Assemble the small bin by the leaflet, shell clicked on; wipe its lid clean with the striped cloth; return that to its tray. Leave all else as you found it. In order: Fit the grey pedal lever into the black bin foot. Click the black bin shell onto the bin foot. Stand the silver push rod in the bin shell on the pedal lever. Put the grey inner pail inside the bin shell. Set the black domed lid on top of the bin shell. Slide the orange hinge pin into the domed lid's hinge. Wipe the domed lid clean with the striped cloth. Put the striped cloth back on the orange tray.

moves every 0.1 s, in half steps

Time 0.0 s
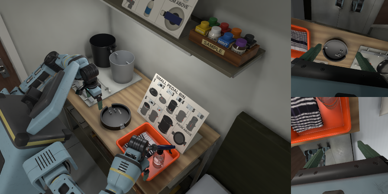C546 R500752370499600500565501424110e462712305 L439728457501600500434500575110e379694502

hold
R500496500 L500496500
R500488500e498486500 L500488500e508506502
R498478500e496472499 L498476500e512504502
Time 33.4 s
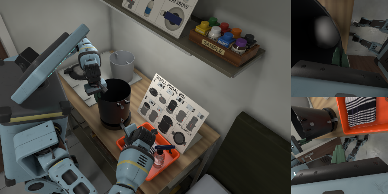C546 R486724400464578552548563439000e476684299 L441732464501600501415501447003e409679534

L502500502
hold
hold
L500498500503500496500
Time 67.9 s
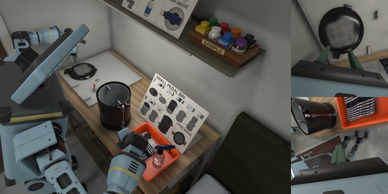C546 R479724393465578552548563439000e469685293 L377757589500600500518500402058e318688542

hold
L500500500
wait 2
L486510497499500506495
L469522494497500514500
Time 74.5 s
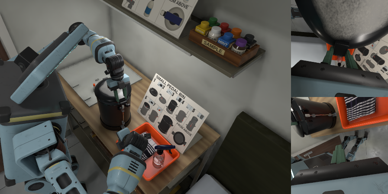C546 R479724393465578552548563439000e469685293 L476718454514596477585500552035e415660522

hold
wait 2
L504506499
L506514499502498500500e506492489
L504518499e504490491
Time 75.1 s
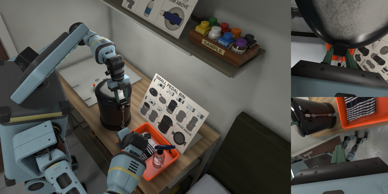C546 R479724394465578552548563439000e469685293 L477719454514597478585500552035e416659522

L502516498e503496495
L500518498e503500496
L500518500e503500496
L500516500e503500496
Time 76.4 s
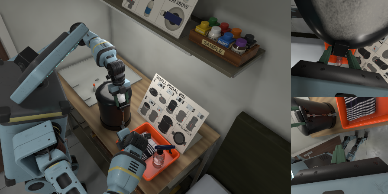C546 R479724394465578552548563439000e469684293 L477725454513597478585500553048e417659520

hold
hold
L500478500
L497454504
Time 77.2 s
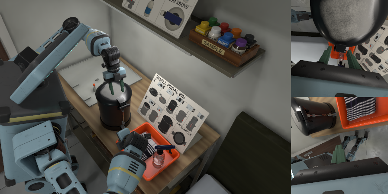C546 R479724393465578552548563439000e469684293 L469712464514595471588502548048e406656529

L433504578484514497500
L432506580485514495500
L433504578485514495500
L431504578484514497500
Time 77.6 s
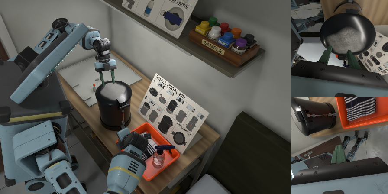C546 R479724393465578552548563439000e469684293 L454713481513590458592504538048e385666545

L433506578484514497500e397538536
L432506580484514497500
L432510580484514497500
L437516579484514497500
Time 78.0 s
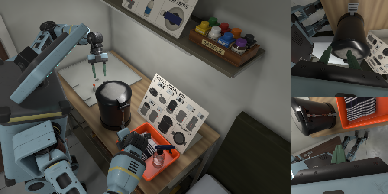C546 R479724393465578552548563439000e469684293 L439715498511584446596505528048e362674551

L441526580484516497500
L445534579484516497500
L449546577482516496500
L456556575483516494500
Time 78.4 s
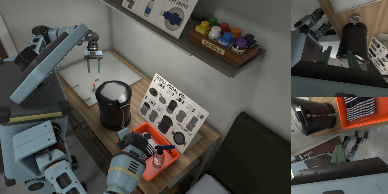C546 R479724393465578552548563439000e469684293 L427723515506575434599505515048e348682551

L465566570483516494500
L472574566482516496500
L478582559484514497500e518518504
L485586554485514495500
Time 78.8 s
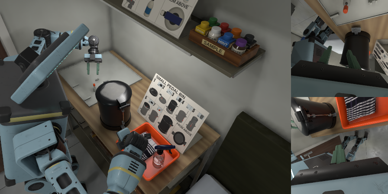C546 R479724394465578552548563439000e469685293 L421740529501565424600503504048e347687552

L490584549487514495500
L493580542487512495500
L496566532490510498500
L498544520494506499500
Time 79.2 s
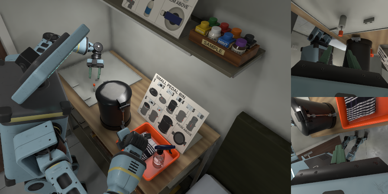C546 R479724394465578552548563439000e469685293 L420754537496558419600501495048e357694552

L498522510
L499508504500502500500
hold
hold
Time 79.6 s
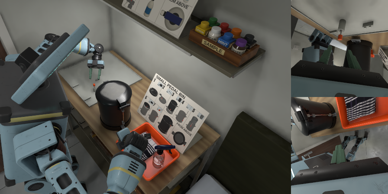C546 R479724393465578552548563439000e469685293 L420757538494557418600500494048e359696552

hold
L500500500
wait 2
L497512493500500500484
L495522485
L493534484
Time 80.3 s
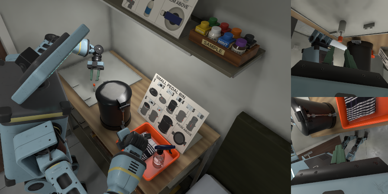C546 R479724393465578552548563439000e469685293 L419760537494557418600501494032e359696552

L495540487
L496538491
L499528496
L500514500
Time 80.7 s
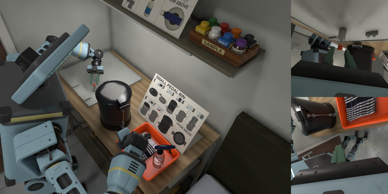C546 R479724394465578552548563439000e469685293 L418766535494557418600500493032e359699551

hold
hold
hold
L500500500500500500468
hold
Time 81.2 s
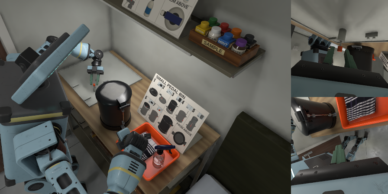C546 R479724393465578552548563439000e469685293 L418767535494557418600500493027e360699551

hold
hold
hold
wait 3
L500478500
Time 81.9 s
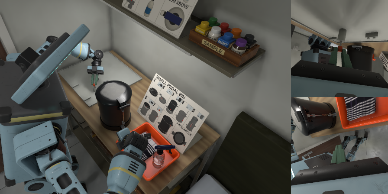C546 R479724393465578552548563439000e469685293 L418767535494557418600501493013e360699551

L500452500
L500424498
L499408494502500498500
L502402480507504493500e461458500
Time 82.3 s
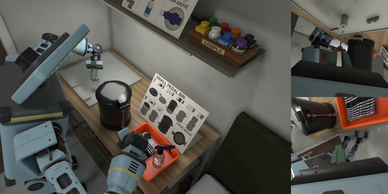C546 R479724394465578552548563439000e469685293 L418753534495558419600500494013e354694552

L506406462513508488500e462460498
L509418447520510484500e462466496
L511430437524510481500
L512432433527512479500
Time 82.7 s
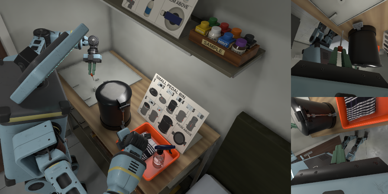C546 R479724393465578552548563439000e469684293 L420734524498570429598489486013e346686551

L512436433525512479500
L514436433525512479500
L514434433527512479500
L514438431527512479500
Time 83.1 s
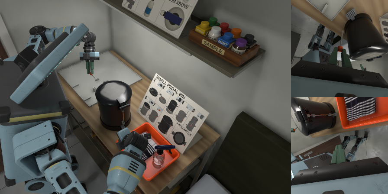C546 R479724394465578552548563439000e469684293 L423720509504583444594478474013e345682551

L516444432525512479500
L518450430525514479500
L523458429527514477500e547458499
L527468428527512477500
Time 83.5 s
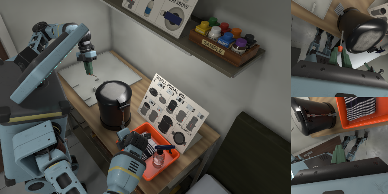C546 R479724394465578552548563439000e469684293 L427709494514591462586469459013e353674551

L531474427525512479500
L536484426525512479500
L538492424527512479500
L541502421527512479500
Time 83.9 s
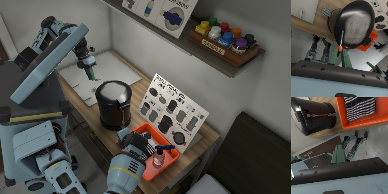C546 R479724394465578552548563439000e469685293 L435706478527594479576466445013e371664548

L545508419525512477500e603444456
L547516420525512477500
L547518420527512479500
L549518420527512479500
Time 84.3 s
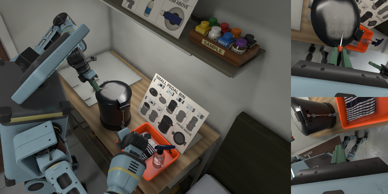C546 R479724394465578552548563439000e469685293 L445708460541591494565466432013e395653535

L551522419527512477500
L550526416527512477500
L545532419525512479500e587476383
L532550435520510484500
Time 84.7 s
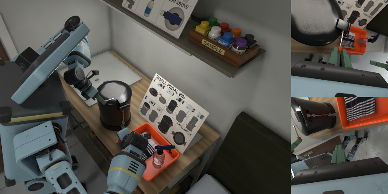C546 R479724393465578552548563439000e469685293 L454713444554584506554471421013e417647512

L518566453515506489500
L505564475507502493500
L498546491
L496524499
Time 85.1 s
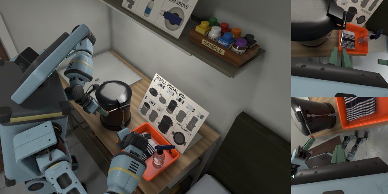C546 R479724393465578552548563439000e469685293 L458725435561579511549474417013e427651500

L498510500
hold
hold
L500500502
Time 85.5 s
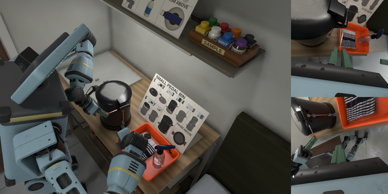C546 R479724393465578552548563439000e469685293 L457728435561579511549474417013e427652499

hold
hold
hold
L506498501
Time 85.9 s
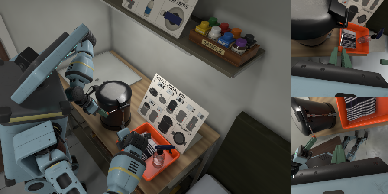C546 R479724393465578552548563439000e469685293 L457728435561579511549474417013e427652500

L514498503500502500500
L515498505
L515498507
L513500509e494496507
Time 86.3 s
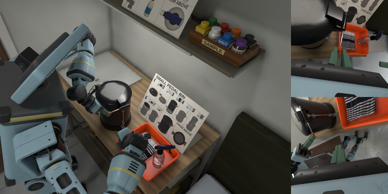C546 R479724394465578552548563439000e469685293 L460727436561579511548474416013e426653501

L513500509
L514498509
L516500510
L520500512
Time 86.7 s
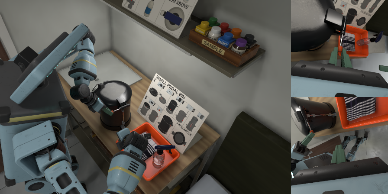C546 R479724393465578552548563439000e469684293 L464727439560579511548474416013e425653503

L522500513
L524500513
L525500515
L523500515e494498511
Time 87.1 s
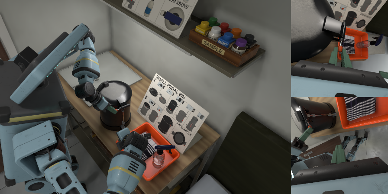C546 R479724393465578552548563439000e469684293 L469727442560579511548474416013e424654506

L520498512
L514498509
L511500506
hold
